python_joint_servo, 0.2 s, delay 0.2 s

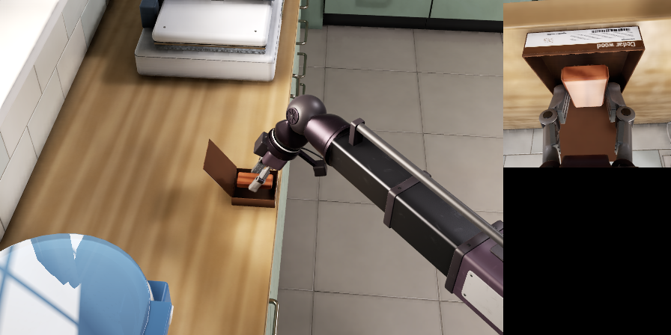R joints -41 124 129 23 -72 -52, 600 578 38, -1 48 -88, -100 0 1, 33. Torso joints 589. Camera -392 467 1057, 71 8 -70, 10 -99 -2
arm.servo_j([-0.720, 0.124, 0.129, 0.396, -1.252, -0.910])
arm.gripper.move(0.033)
torso.move(0.589)

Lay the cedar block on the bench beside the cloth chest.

arm.servo_j([-0.721, 0.124, 0.129, 0.395, -1.248, -0.912])
arm.gripper.move(0.025)
torso.move(0.638)
